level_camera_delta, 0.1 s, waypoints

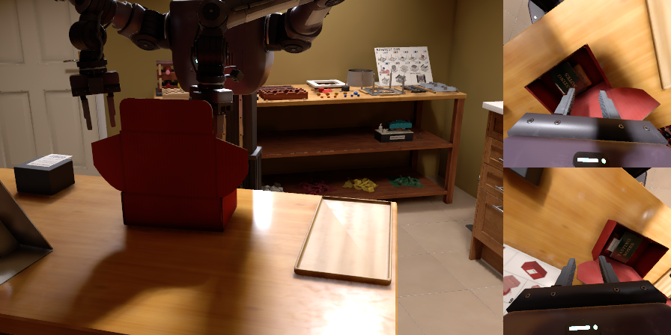R -368 296 1259, 7 100 -4, 94 -5 33, 44. L -101 328 1232, -4 100 -3, 68 0 -74, 46. Base. Camera 1445, 0 31 95, 100 0 0

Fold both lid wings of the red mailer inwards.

R514487470491428493500 L553460454500562511498 B500500500
